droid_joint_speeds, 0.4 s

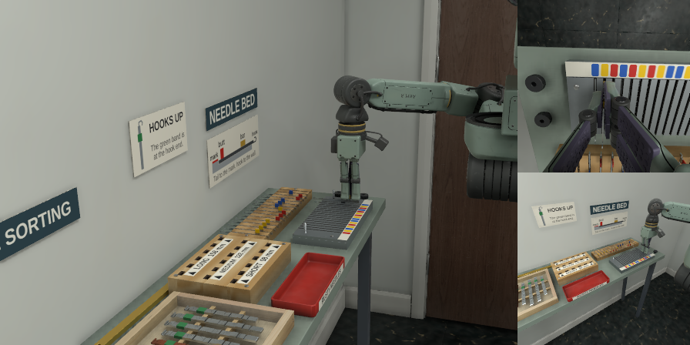R joints 91 99 -73 127 -73 97 -143, 553 -159 54, 0 0 -100, -3 100 0, 1. Torso joints 578. Base. Camera 220 1232 523, 37 -89 -28, -93 -37 -3

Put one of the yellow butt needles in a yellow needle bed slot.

[0.00, -0.04, -0.07, 0.03, -0.07, -0.04, 0.01, 1.00, 0.000, 0.000, 0.000, 0.000]
